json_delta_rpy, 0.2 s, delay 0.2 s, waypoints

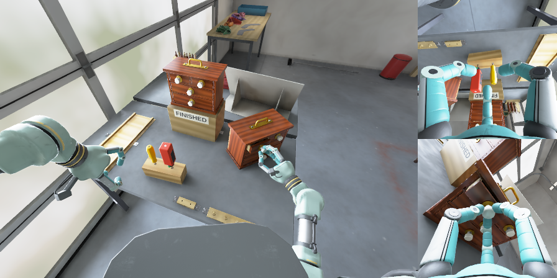R 539 -275 941, 93 36 0, 33 -85 41, 18, tips 0 -15 146, 16 9 146, -15 9 146. L 405 267 1049, 28 -14 -95, -1 99 -15, 43, tips 0 30 133, 25 -15 132, -25 -15 133. Base. Head -4 47. Camera 104 -4 1508, 68 -5 -73, -7 -100 0

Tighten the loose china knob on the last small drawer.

{"right": {"position": {"x": 0.3, "y": -0.4, "z": 0.6}, "rotation": {"roll": 32.1, "pitch": 11.7, "yaw": 3.4}, "grip": 0.02, "thumb": {"thumb_x": 0.0, "thumb_y": 12.3, "thumb_z": -5.9}, "index": {"index_x": -17.7, "index_y": -8.3, "index_z": -9.5}, "middle": {"middle_x": 14.6, "middle_y": -8.1, "middle_z": -8.7}}, "left": {"position": {"x": 0.1, "y": -0.4, "z": 0.1}, "thumb": {"thumb_x": 0.0, "thumb_y": -0.1, "thumb_z": 0.0}, "index": {"index_x": 0.1, "index_y": 0.0, "index_z": -0.1}, "middle": {"middle_x": -0.4, "middle_y": 0.3, "middle_z": -0.1}}, "base": {"forward": 0.0, "left": -0.1, "turn_left": 0.0}, "head": {"pan": -0.1, "tilt": 0.0}}
